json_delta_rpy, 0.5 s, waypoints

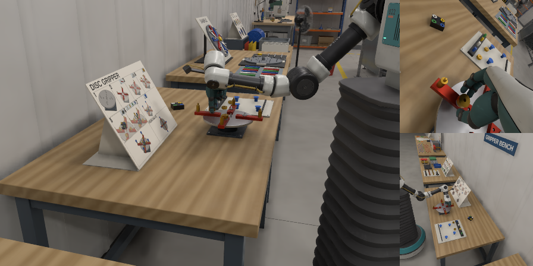R 510 -403 910, 0 0 -100, -22 -98 -1, 29, tips 14 25 124, 24 69 126, 5 68 126, -10 42 57, -22 41 52. Base. Camera 680 933 1327, -8 -93 -36, -100 9 1

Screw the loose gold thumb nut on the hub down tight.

{"arm": {"position": {"x": -0.7, "y": -1.0, "z": 0.3}, "rotation": {"roll": -0.3, "pitch": 0.1, "yaw": 64.2}, "grip": 0.31, "thumb": {"thumb_x": 1.6, "thumb_y": -0.3, "thumb_z": 0.0}, "index": {"index_x": 0.0, "index_y": 0.1, "index_z": 0.0}, "middle": {"middle_x": 1.0, "middle_y": 1.6, "middle_z": 0.0}, "ring": {"ring_x": 0.1, "ring_y": -1.2, "ring_z": 6.3}, "little": {"little_x": 1.1, "little_y": -2.2, "little_z": 7.1}}, "base": {"forward": -0.1, "left": 0.0, "turn_left": 0.0}}
